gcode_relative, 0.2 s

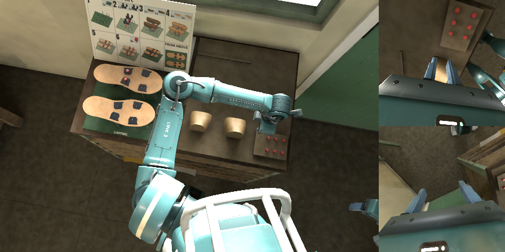R 327 -362 1038, 0 -1 -100, 0 100 -1, 80. L 454 48 977, 0 1 -100, -95 -31 -1, 24. Base. Camera 97 150 1951, 23 12 -97, 48 -88 0

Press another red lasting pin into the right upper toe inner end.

T2 G91 G1 X2.0 Y-31.6 Z-30.5
